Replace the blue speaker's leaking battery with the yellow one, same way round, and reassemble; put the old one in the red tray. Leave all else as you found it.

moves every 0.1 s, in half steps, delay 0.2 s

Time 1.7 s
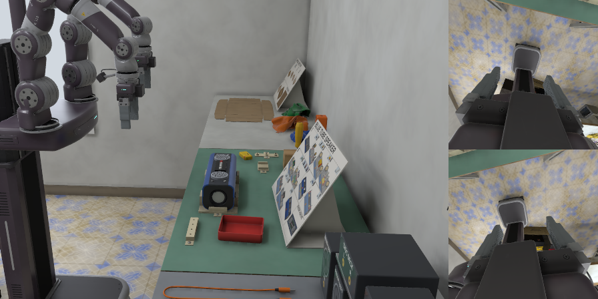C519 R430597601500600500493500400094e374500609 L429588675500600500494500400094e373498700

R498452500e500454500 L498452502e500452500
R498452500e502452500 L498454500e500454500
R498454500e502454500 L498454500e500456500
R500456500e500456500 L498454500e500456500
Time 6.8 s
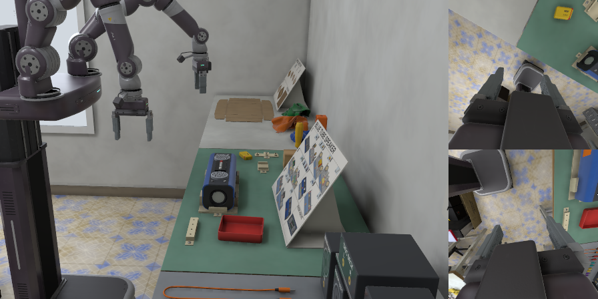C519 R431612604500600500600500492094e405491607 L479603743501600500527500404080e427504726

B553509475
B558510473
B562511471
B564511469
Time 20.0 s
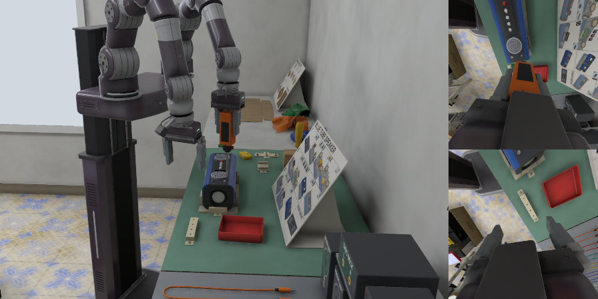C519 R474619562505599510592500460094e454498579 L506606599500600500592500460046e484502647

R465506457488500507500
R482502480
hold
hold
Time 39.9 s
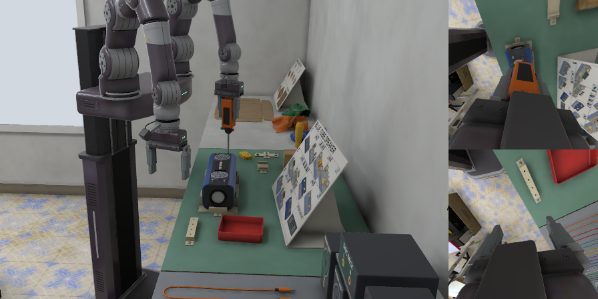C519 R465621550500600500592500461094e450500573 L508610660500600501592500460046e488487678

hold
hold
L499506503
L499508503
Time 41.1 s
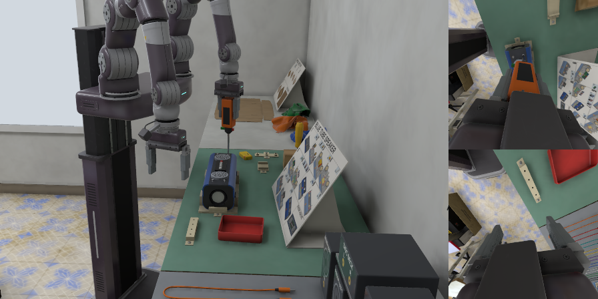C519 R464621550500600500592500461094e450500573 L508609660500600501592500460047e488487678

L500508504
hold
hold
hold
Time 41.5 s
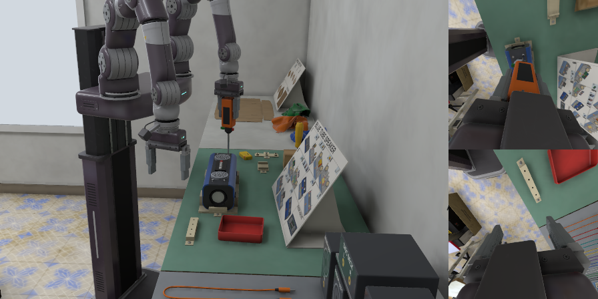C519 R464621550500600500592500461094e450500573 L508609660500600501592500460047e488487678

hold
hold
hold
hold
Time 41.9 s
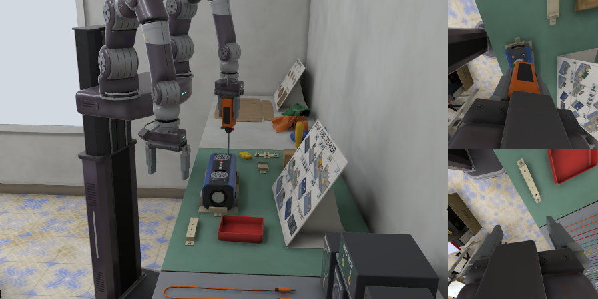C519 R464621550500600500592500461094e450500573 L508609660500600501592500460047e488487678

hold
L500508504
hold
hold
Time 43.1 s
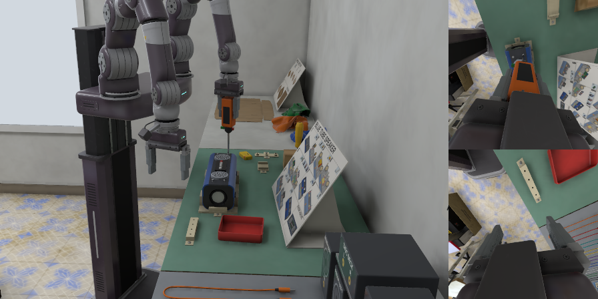C519 R464621550500600500592500461094e450500573 L508609660500600501592500460046e488487678

L499472503
L503458505
L511454512500504500500
L535464526500524500500
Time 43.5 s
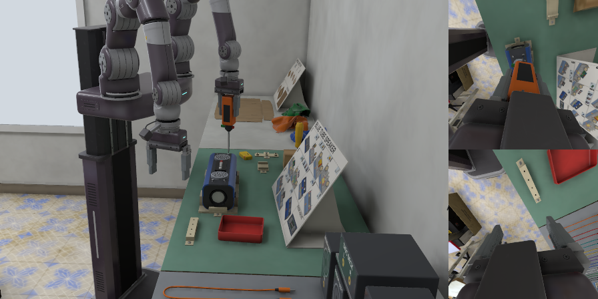C519 R465621550500600500592500461094e450500573 L508606660500600501592500460046e486485680

L561478540500548500500
L581490552500562500500
L588496557502564499500
L589498558502566499500
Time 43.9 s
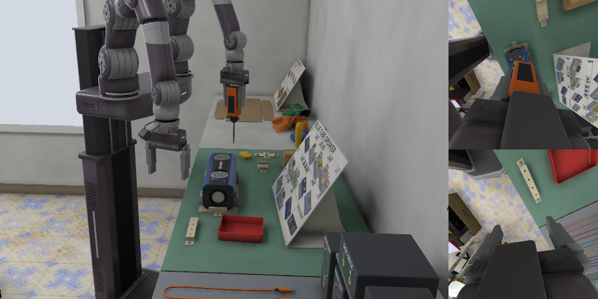C519 R464621550500600500592500461094e450500573 L515599665500600500584500445046e485482686

L587496559502566499500
L587496559501566497500
L587498559501564497500
L584498554501562497500
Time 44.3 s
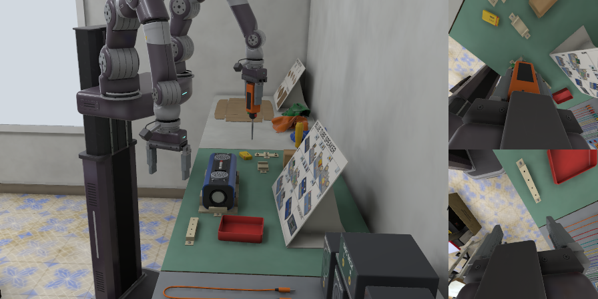C519 R465621550500600500592500461094e450500573 L534599676499600500550500413046e495485690

L575496550502556499500
L558496539502544499500
L540496528501530497500
L519498514501516497500
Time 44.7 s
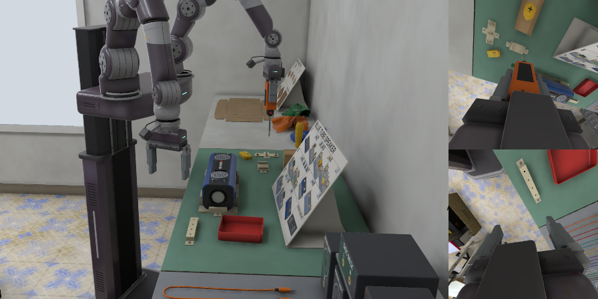C519 R465621550500600500592500461094e450500573 L551599687499600499509499400046e504490695

hold
hold
hold
hold
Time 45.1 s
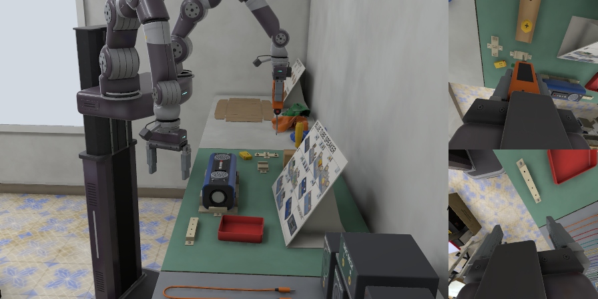C519 R465620550500600500592500461094e450499573 L556599691500600500495500400046e507492697

hold
B504499500
B515498500
B530495499
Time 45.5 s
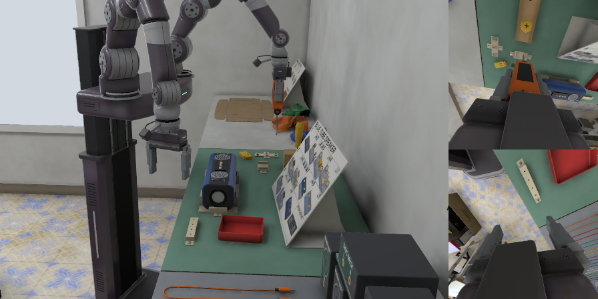C519 R465621550500600500592500461094e450500573 L556599690500600500495500400046e507492697

B541493499
B546493499
B542494499
B530495499
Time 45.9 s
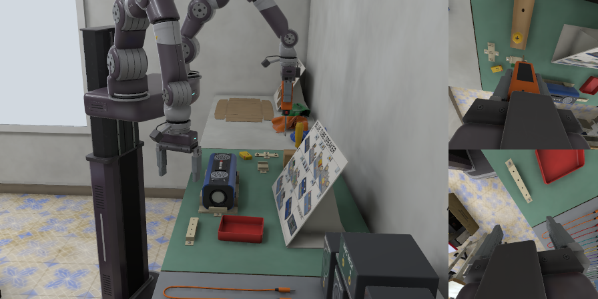C519 R475620543500600500592500460094e458500568 L567599683501600500495500400046e516492691

B514498500
hold
hold
hold
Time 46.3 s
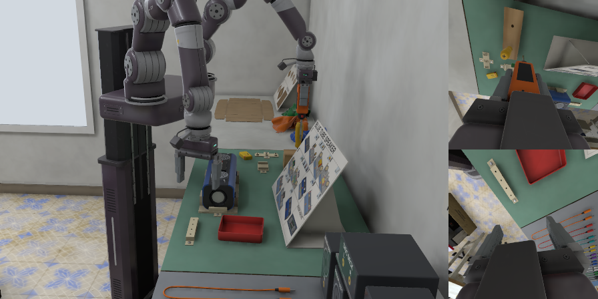C519 R485621537499600500592501460094e469499561 L577600676500600500494500400046e527491684

R509502495500500500500
R509504495
hold
hold
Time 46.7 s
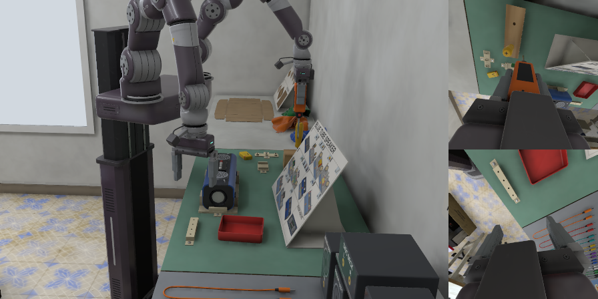C519 R484620538500600500592500460094e469500561 L576599678500600500495500400046e527492684

hold
hold
hold
L520500503
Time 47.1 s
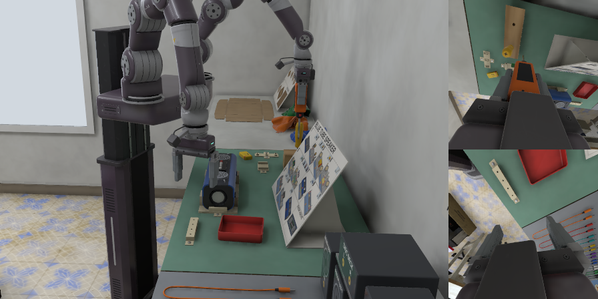C519 R484621538500600500592500460094e469499561 L576599678501600500495500400046e527491684

L540500506
L561502512
L574508518
L577520533
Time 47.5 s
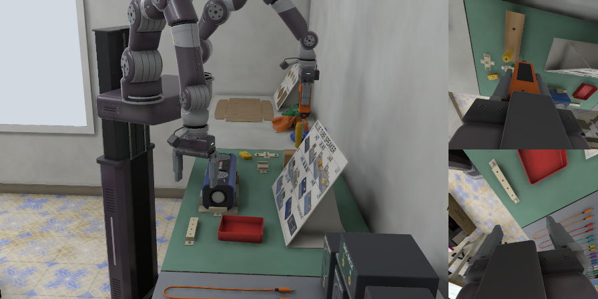C519 R484621537500600500592500460094e469500561 L582600678500600500494500400046e530494685

L571532545
L554542552
L536546549
L518540533
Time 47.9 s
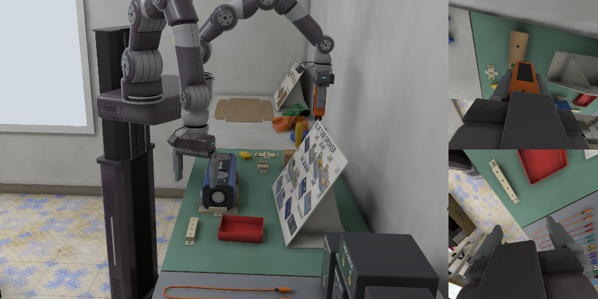C519 R484621538500600500592500460094e469500561 L597605685499600500494500400046e540504687

L507530517
L500514504
hold
hold
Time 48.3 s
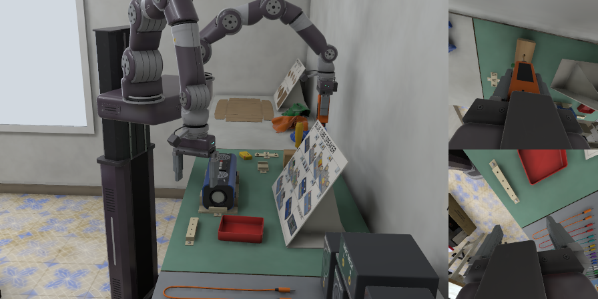C519 R484621538500600500592500460094e469499561 L601614691500600500494500400046e546512691

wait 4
L497496499
hold
hold
hold
L492506498501500502500
L487514493
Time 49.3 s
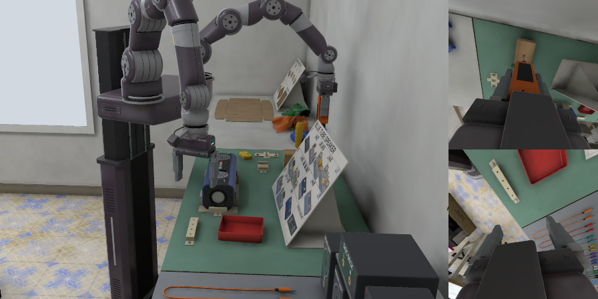C519 R484621538500600500592500460094e469500561 L601614691500600500494500400046e546512691

L490524494
L495528498
L497536499
L498542501
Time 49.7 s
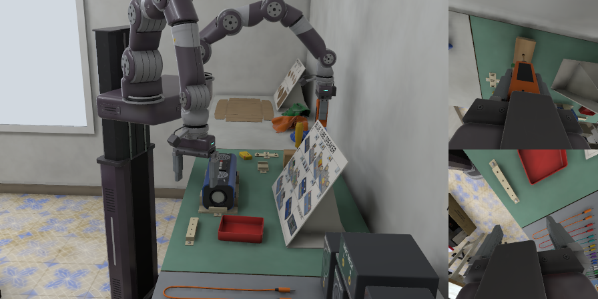C519 R484621538500600500592500460094e469500561 L600618690499600500495500400046e547514690

L498548501
L498550501
L498540501
L497526499
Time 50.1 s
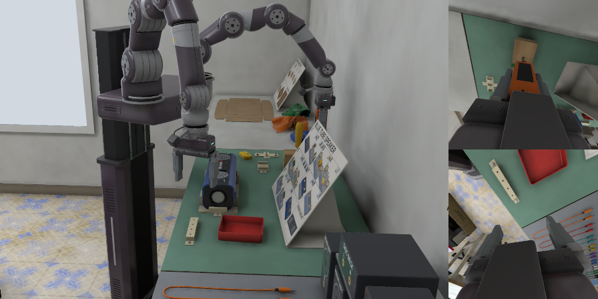C519 R484621538500600500592500460094e469500561 L600628690499600500495500400046e550520691

L497510499
L497500499
L498496501498500501500
hold
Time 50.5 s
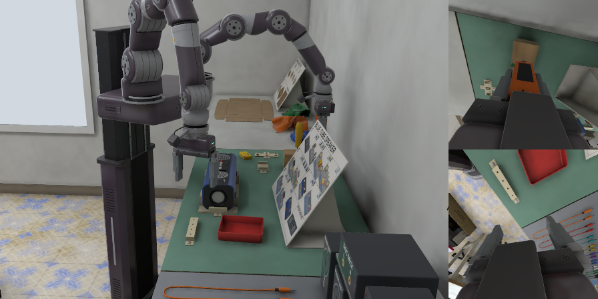C519 R484621538500600500592500460094e469499561 L600634690499600501494501400046e552525690

hold
L497496499
L497498499500500500532
hold
hold
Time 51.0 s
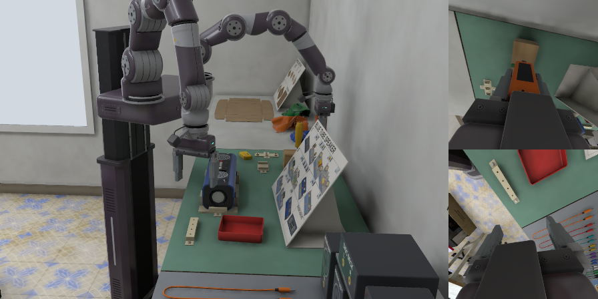C519 R484621538500600500592500460094e469500561 L600634690499600500495500400046e552525691

hold
R500498504 L498494501
R510500522500498500500 L498476501
R520502544500496500500 L498452501
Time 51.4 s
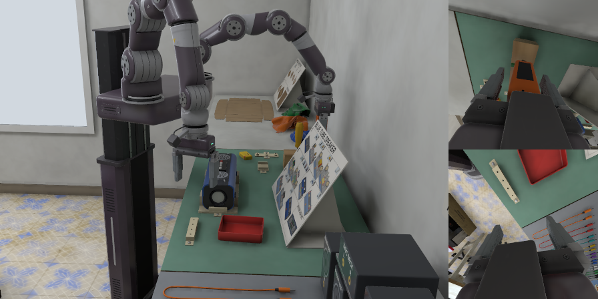C519 R484621538500600500592500460094e469500561 L600634690499600500494500400078e552525691

R532504567500492500500 L496428502
R544506583500490500500 L494416501500500500500
R549508596500488500500 L493412504500502500500
R551508600502488499500 L487420509500510500500
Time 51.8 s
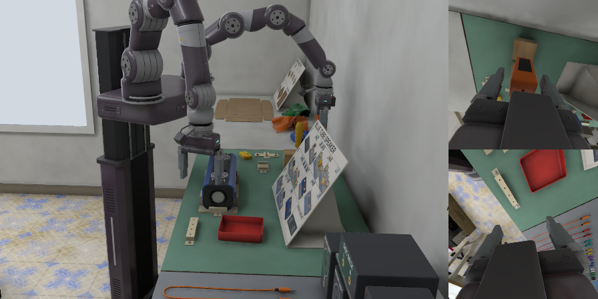C519 R488621543500600500593500462094e473499565 L600627690499600500494500400078e549519691

R551508600502488499500 L471446523500532500500
R551508600502488499500 L454474537500556500500
R551508600501488497500 L443494545501570502500
R553508601503488496500 L439498547501574502500
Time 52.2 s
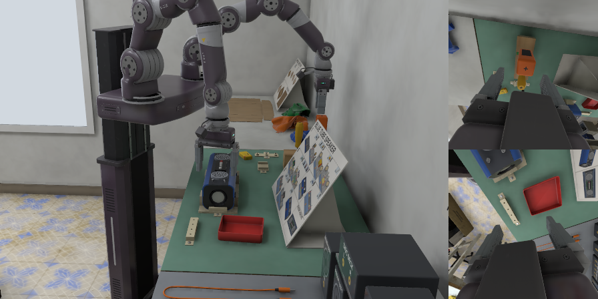C519 R500623565499600499596501471094e483500577 L597610692500600500484500401078e543508692

R553508601504490498500 L438500548501574502500
R552510599502490499460 L437500546501572502500
R552508599502488499460 L437502546501572502500
R552508599504488498460 L438500545501572502500
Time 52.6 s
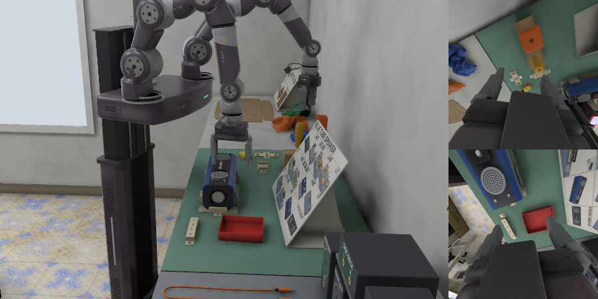C519 R511625586499600499598500479094e491502592 L586609702500600500438500422078e537501697

R552508599504488498500 L438500545501572502500
R551508597502488499500 L438500545501572502500
R548508595502488499500 L437502546501574502500
R547508589504490498500 L438502545500574500500
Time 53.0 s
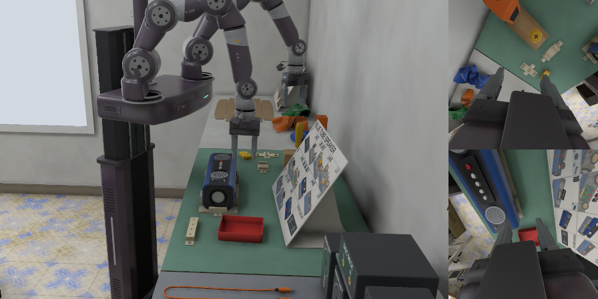C519 R522627606500600499599500487052e497505606 L574610711500600500407500463078e531497702

R536506569504492498500 L440500545500570500500
R525502546 L446500539501562502500
R513500523502498499500 L457500530501548502500
L469498519503534501500
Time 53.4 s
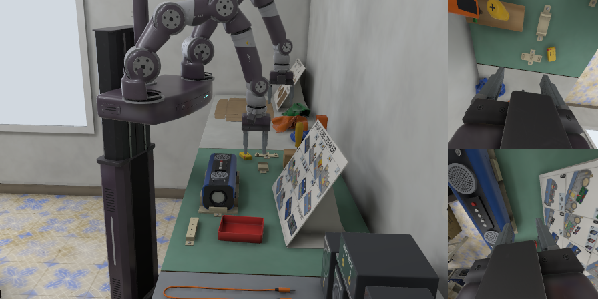C519 R532629624500600499600500494052e500510618 L562611721501600500401501514078e525494708

L482498510502518499500
L493498504500506500500
hold
hold
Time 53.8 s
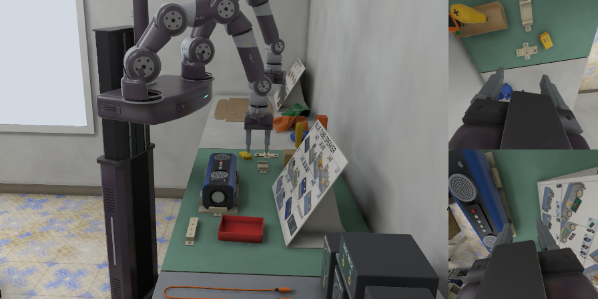C519 R533629627500600499600500495052e501511619 L555611726501600500408500540078e522493711

hold
hold
R496498497 L496498497
R497498495
L498498496
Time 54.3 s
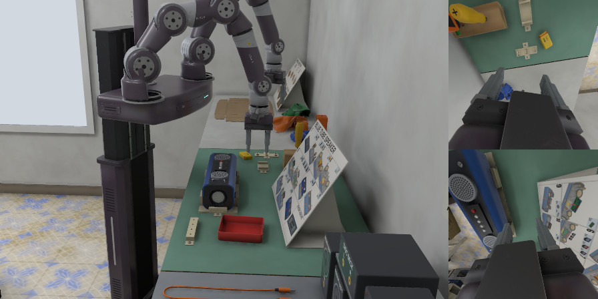C519 R534629627500600500600500495052e501511619 L555611726500600500408500540078e522493711

hold
R497500499
hold
B497499500
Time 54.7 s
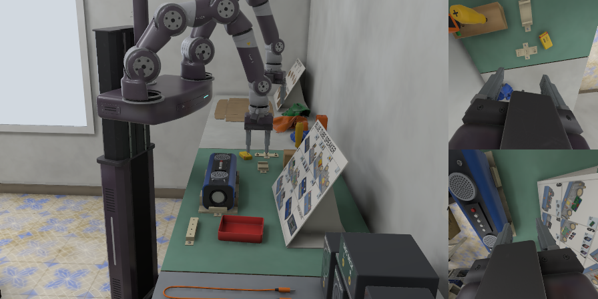C519 R533629626500600500600500495052e501511619 L555611726500600500408500540078e522493711

B487495500
B472490500
B458486500
B450483500
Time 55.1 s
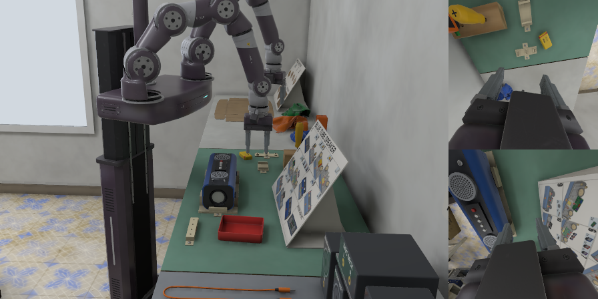C519 R532630626499600500600501495052e499511619 L554611726500600500408500540078e520493711

B449482500
B454484500
B466489500
B482494500
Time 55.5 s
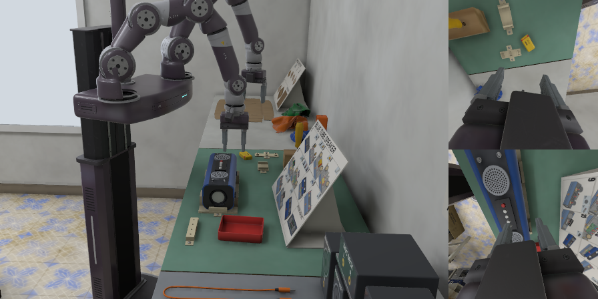C519 R510629628500600500600500495052e479511621 L532610728501600500408501540078e499493713

L511502499
hold
hold
hold
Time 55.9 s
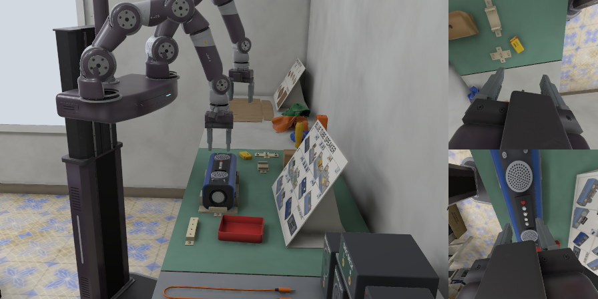C519 R501629629500600500600500495052e469511621 L523610729500600500408501540078e490493713

hold
hold
R497498499
hold
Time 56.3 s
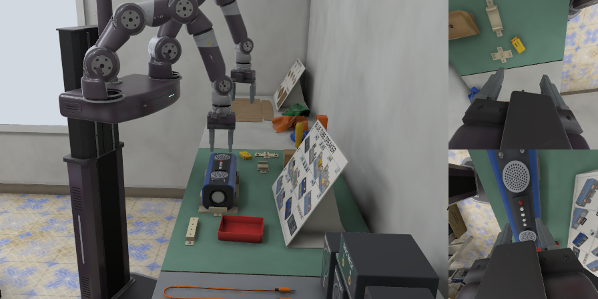C519 R502630629500600500600500495052e469511621 L524611729500600500408500540078e490493713

hold
hold
R496510502
R496524505
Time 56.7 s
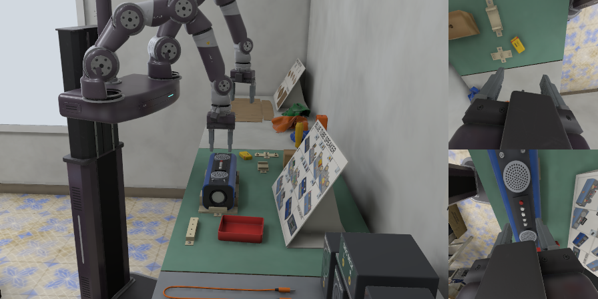C519 R502630629500600500600500495052e469511621 L524611729500600500408500540078e490493713

R497530504
R500524500
R497514499
R496504497
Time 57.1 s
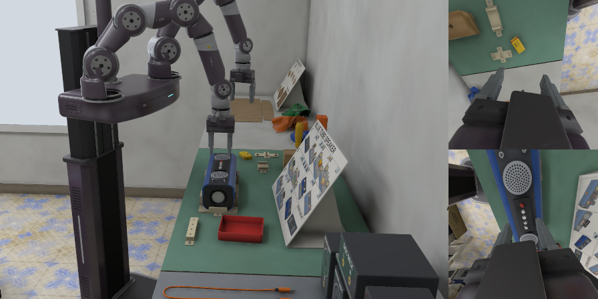C519 R502633630500600500600500495052e471514622 L523611729500600500408500540078e490493713

hold
hold
hold
hold
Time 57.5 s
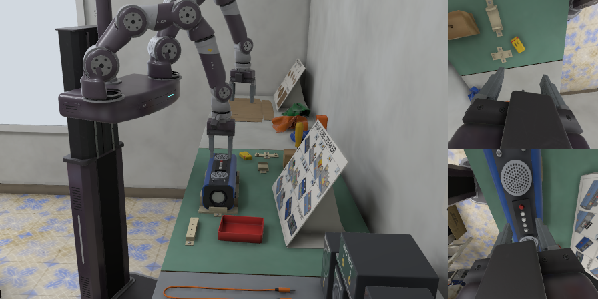C519 R502636630500600500600500495052e472516622 L524611729500600500408500540078e490493713

R499514498
R499530498500502500500
R499536498
R499532498
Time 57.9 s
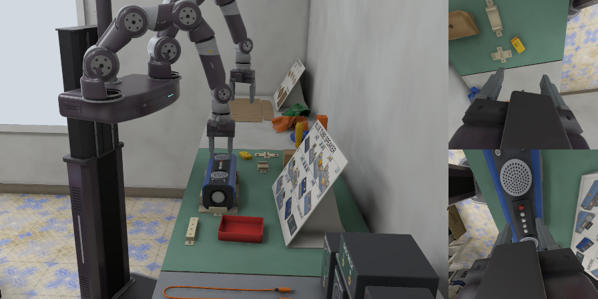C519 R502638629500600500600500495052e472517623 L524611729500600500408500540078e490493713

R499526498
R497520499
hold
R497502499
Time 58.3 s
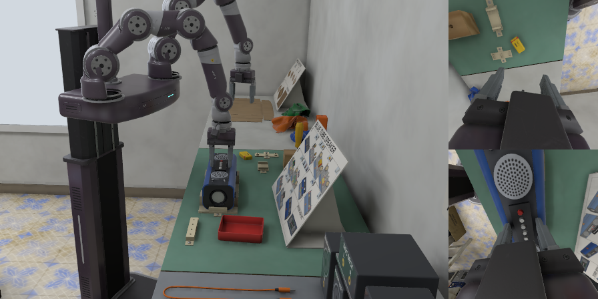C519 R502644629499600500600501494052e475523623 L524611729500600500408500540078e490493713

hold
R497498499502500499460
R497498499502500499460
R497498499500500500460
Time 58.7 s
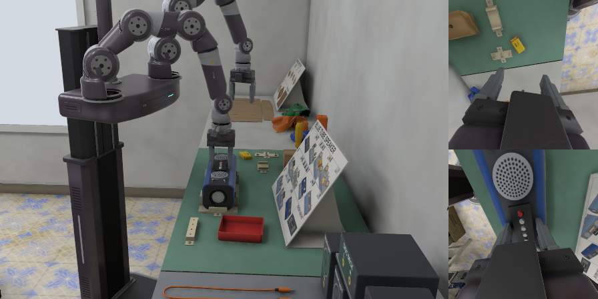C519 R502645629500600500600500494052e475524623 L524611729500600500408500540078e490493713

R497498499500500500490
R497498499500500500490
R497498499500500500490
hold
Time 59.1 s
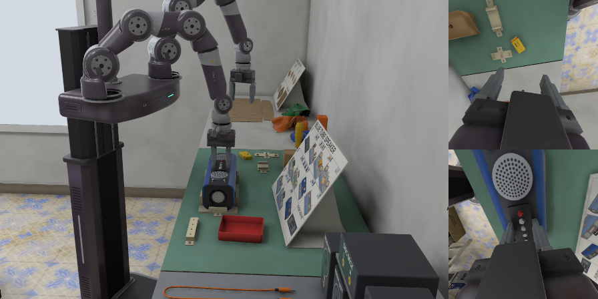C519 R502645629500600500600500494038e475524623 L524611729500600500408500540078e490493713

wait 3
R497494499
R497490499
R497486499
R497486499
hold
R499494498
